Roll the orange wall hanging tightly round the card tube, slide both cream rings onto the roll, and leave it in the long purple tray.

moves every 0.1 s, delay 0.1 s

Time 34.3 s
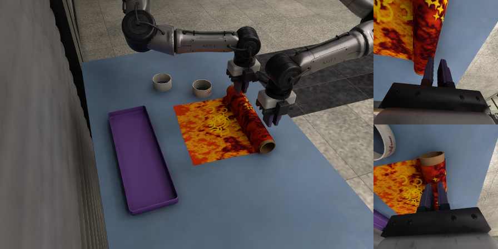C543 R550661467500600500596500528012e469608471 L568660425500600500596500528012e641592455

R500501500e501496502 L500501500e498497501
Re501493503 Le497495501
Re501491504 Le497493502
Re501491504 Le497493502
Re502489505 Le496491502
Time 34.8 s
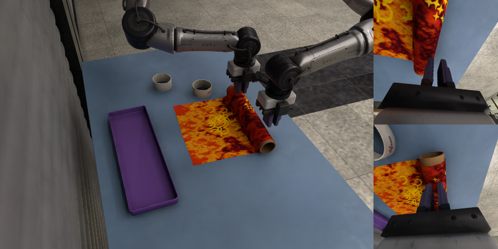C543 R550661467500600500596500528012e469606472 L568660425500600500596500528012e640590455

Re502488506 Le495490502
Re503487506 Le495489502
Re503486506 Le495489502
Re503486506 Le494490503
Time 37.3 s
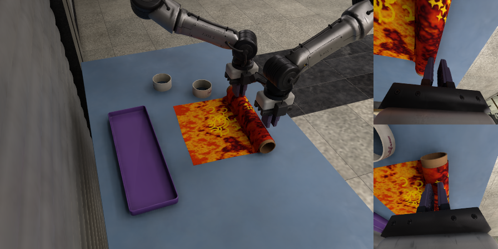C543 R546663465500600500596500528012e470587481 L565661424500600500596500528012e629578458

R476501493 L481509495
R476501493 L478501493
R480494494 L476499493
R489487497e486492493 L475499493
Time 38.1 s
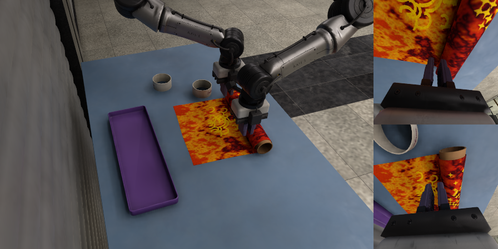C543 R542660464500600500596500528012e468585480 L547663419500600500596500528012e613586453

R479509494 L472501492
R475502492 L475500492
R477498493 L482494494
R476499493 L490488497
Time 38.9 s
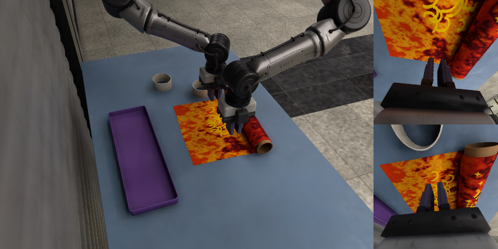C543 R525663460500600500596500528012e451584479 L543660418500600500596500528012e612586453

R472501492e480494498 L479509495
R474501493 L475502493
R482495495 L477498493
R487488495 L478499493e480502492
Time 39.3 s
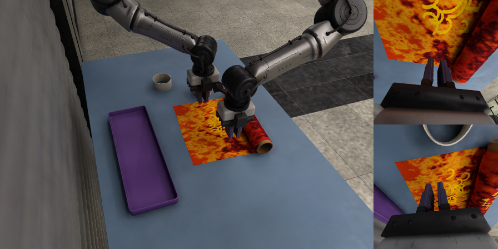C543 R516663457500600500596500528012e445582479 L537663416500600500596500528012e605589451

R492489497 L485499495
L495500498
hold
L501500501
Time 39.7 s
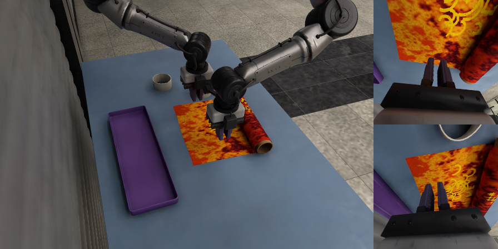C543 R512659456500600500596500528012e441580478 L531663414500600500596500528012e600590449

R502500501 L502499501
R516501504 L515494504
R532501509 L531491509
R542501512 L542492511
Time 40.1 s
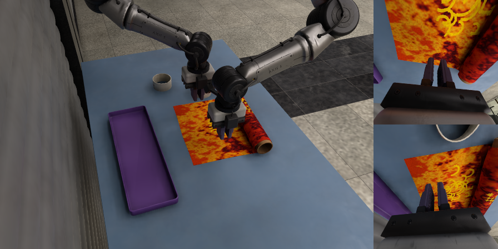C543 R514660456499600500596500528012e443581478 L533662415500600500596500528012e602589450

R541501512 L542496512
R538501512 L539499512
R539500512e535504501 L538501512
R541500512e537503502 L532503509
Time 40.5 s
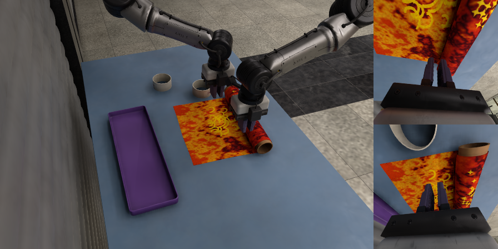C543 R533660462500600500596500528012e461585479 L552660421500600500596500528012e621582455

R539501511e536503504 L522505506
R529503509 L510508503
R518506506 L503510501
R509508502
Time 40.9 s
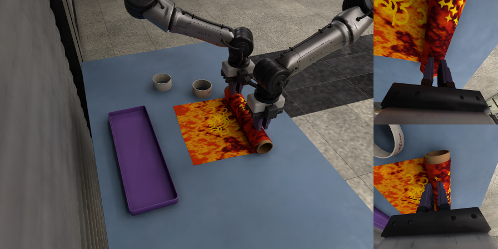C543 R547661466500600500596500528012e473586481 L560662423500600500596500528012e625581458

R503509501 L499502500
R500506500
hold
hold
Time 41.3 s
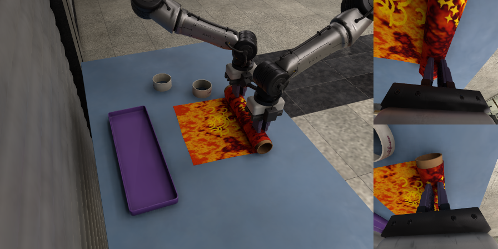C543 R549664466500600500596500528012e475587482 L560663423500600500596500528012e625581458

hold
hold
L510495503
R497501499 L518490505
R491501497 L512492503
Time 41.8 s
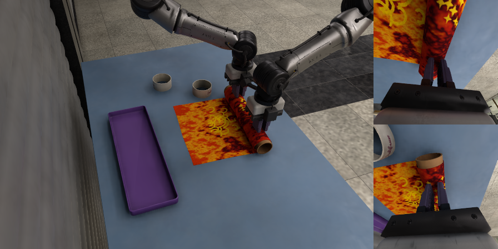C543 R548664466500600500596500528012e474587482 L562662424500600500596500528012e628579458

R481501495 L497498499
R473501492 L485507497
R473502492 L484512496e484510495
R475503493 L482509495e482510494
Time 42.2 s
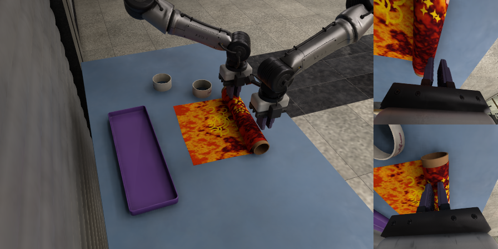C543 R541663464500600500596500528012e466586481 L561663423500600500596500528012e625581458

R475503493 L478502493e483509493
R477497494 L475502493e481510493
R485491497 L475503494
R512491504 L478503494
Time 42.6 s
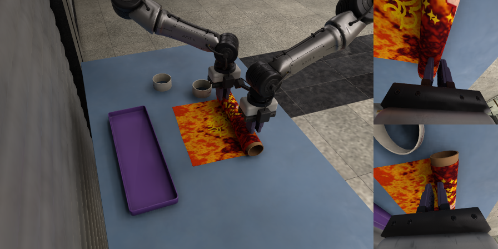C543 R533663462500600500596500528012e460586480 L553663421499600500596501528013e620583455

R532497510e528501501 L478502494
R525506508 L478501494
R500512500 L476502493
R480510494 L474503493
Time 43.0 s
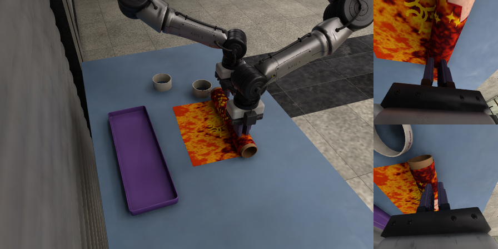C543 R540663464500600500596500528012e466586480 L543663418500600500596500528012e609588452

R477502494 L476502493
R475501493 L482496495
R474501493 L489490497
R474502492 L512490503
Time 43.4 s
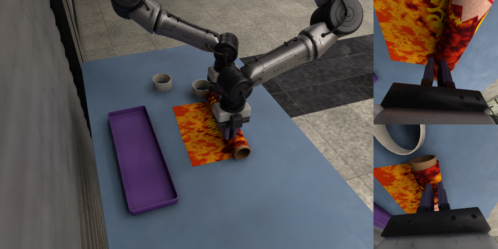C543 R532663462500600500596500528012e459585480 L534663416500600500596500528012e603589450

R476501493e479494497 L532497509
R477501494 L526507508
R476501493 L500512501
R472502492 L479509495
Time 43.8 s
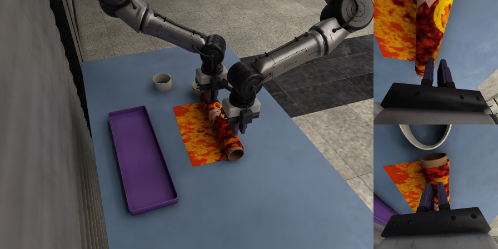C543 R522663459500600500596500528012e449583479 L542662418500600500596500528012e609588452

R474502492 L476502493
R481496494 L478502494
R486489496 L479502494
R492490498 L486502496
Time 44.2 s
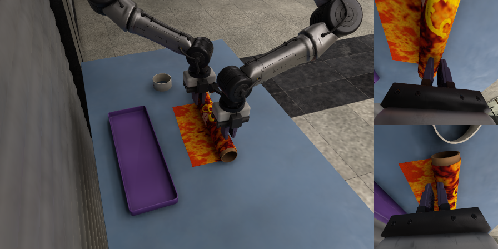C543 R512662456500600500596500528012e441581479 L532663415500600500596500528012e600590450

hold
hold
hold
hold
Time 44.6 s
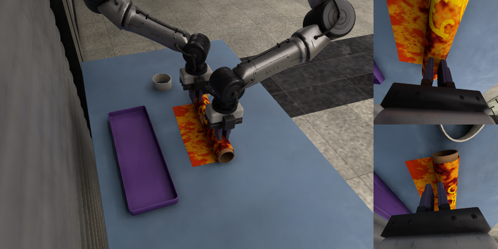C543 R511661456500600500596500528012e440581478 L530663414500600500596500528012e599591450

R520499505 L491501497
R536501509e530506497 L483501494
R527507507 L478501492e478501492
R500512500 L477500492e477500492
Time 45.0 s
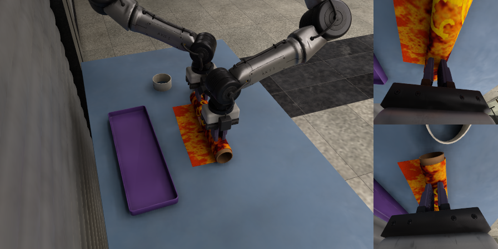C543 R520661458500600500596500528012e448582478 L525663413500600500596500528012e593591448

R481508495 L475501493e476501494
R477502494 L476502494e477501496
R477501494 L481495495
R476501494 L489489498
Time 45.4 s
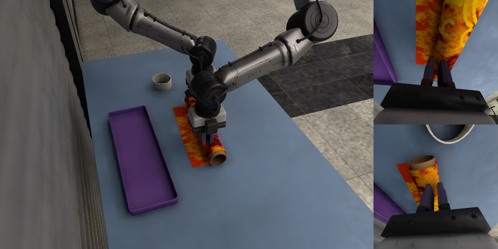C543 R514663456499600500596501528012e443581479 L516663410500600500596500528012e584591446

R476501493 L513489503
R476501493 L532496508
R478500493 L525507507
R476501493 L500513501
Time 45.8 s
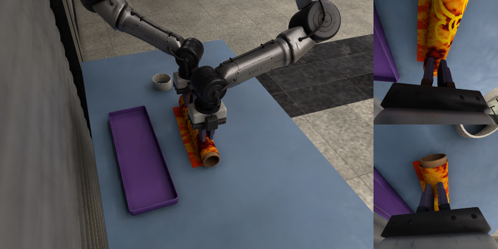C543 R504663453500600500596500528012e435579479 L522660412500600500596500528012e592591447

R473502492 L480509495
R475501493 L477502494
R482495495e485491499 L479499494
R490490497 L477501494
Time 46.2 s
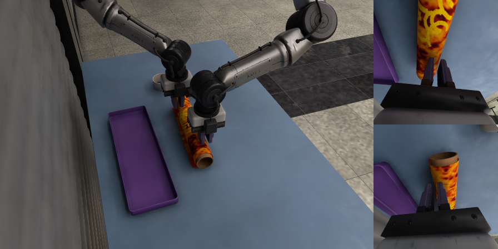C543 R494663450500600500596500528012e429577480 L515663410500600500596500528012e583592446

R512491503 L476501493
R531497509 L477501493
R525506508 L479501494
R501512500 L477501493
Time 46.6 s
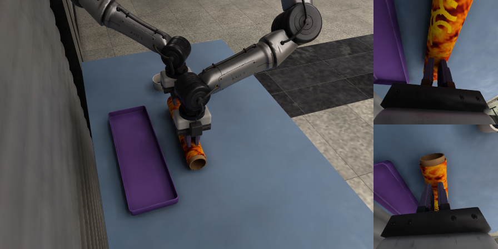C543 R501661452500600500596500528012e433578479 L506663407500600500596500528013e572591444

R481509495 L474502493
R477502494 L477501494500500500518
R477500494 L490494497
R476501493e484492501 L500488500499500500540e506496495
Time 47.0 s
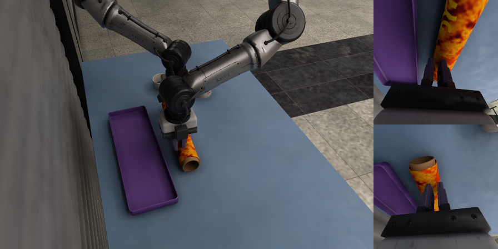C543 R495663451500600500596500528012e430578480 L497663405500600500596500528012e564590444

R477500493 L504490500499500500540
R478501493 L501495499500500500540
R485500496 L499499500501500501540
L500500500500500501540
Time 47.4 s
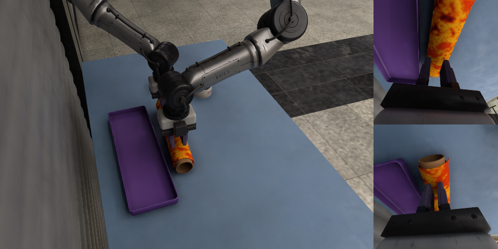C543 R484663448500600500596500528012e423575481 L497660404500600500596500528033e565589442

L502500500500500500535
R501501500 L501500500
hold
hold
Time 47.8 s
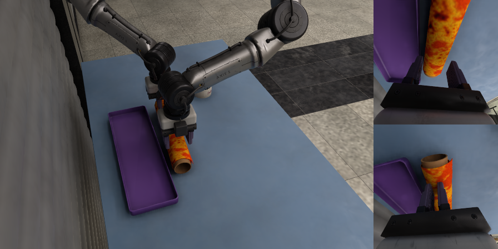C543 R484663447500600500596500528012e423575481 L497660404500600500596500528064e565589442

hold
hold
hold
L502509499500500500496
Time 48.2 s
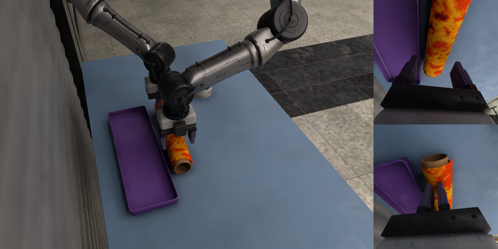C543 R484663447500600500596500528012e423575481 L497660404500600500596500528072e565589442

L504519498500501500500
L503526499
R500499501500500500540 L500527500
R500492503500500500540 L498523500500501500491
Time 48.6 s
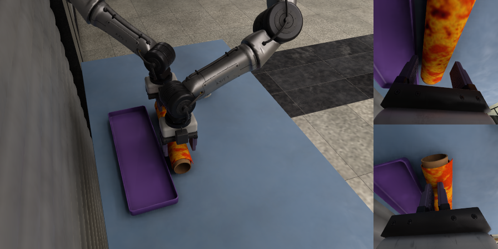C543 R484663447500600500596500528012e423575481 L498668404500600500596500527068e563590444

R501486508500499500540 L497517500
R504489524500497500540 L498508499499500500500
R505496541500496500540e488503510
R506502552500495500540e488506514
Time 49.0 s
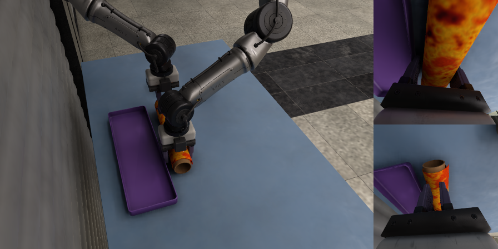C543 R485659457500600500595500531028e419574484 L497673403500600500597500526062e557591445

R503503552500495500540e489508516 L500501502
R499504548500495500540e489509518 L496500510
R495506545500495500540e488508518 L494501521
R492507543501495500538e488507519 L493500526
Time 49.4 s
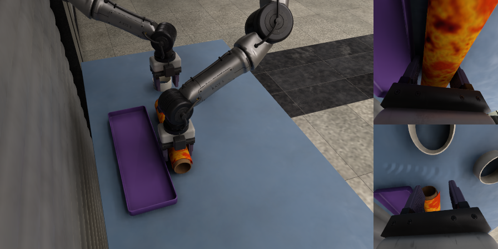C543 R485661477500600499593501538064e414577491 L496673408500600500597500526062e559592447

R489508540501496500500e487505519 L493500527
R486508538500496500500e486504520 L493500526
R487508535500496500500 L493501526
R492505523 L493500526
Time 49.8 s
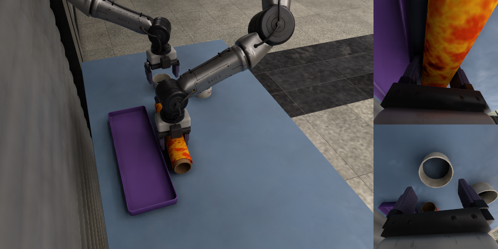C543 R481663492500600500590500543093e410579497 L493673417500600499596500526062e561595450

R497502508 L493500524
L496500514
hold
L500500500
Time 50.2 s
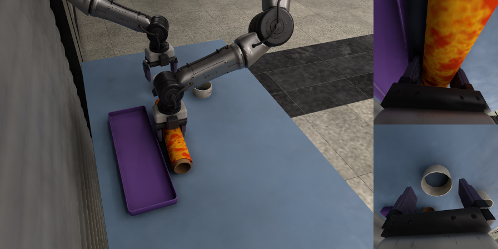C543 R480664496500600500590500544093e408580500 L491674425500600499596500526062e562597453

hold
hold
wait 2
R500507500500500500497
R500513501500500500497 L500500500500500500496
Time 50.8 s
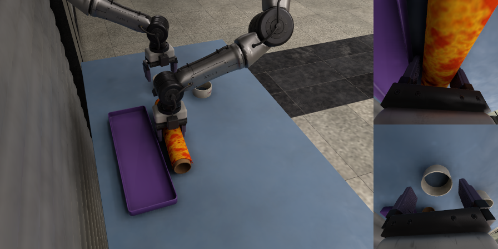C543 R480665495500600500590500544093e408580500 L491673425500600500596500526062e562597453

R501515501
R501513500
R500508499500500500497
R500503500500500500497
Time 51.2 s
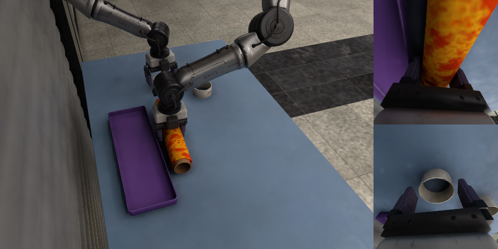C543 R480671495500600500590500544089e410582501 L491674425500600500596500526058e562597453

hold
R500500501500500500497 L500500500500500500497
L500500500500500500497
R500500500500500500497 L500500500500500500497
